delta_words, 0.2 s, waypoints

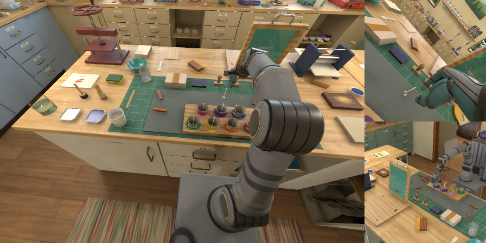R 241 435 538, 0 100 0, 10 0 100, 8, tips 12 25 105, 13 53 106, 6 37 62. Base. Head 6 54. Camera 572, 0 81 58, 100 0 0

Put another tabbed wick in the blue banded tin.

R right 1 down 22 away 31 tipaway 0 open 1t500499500i500500500m500500500 B500500500
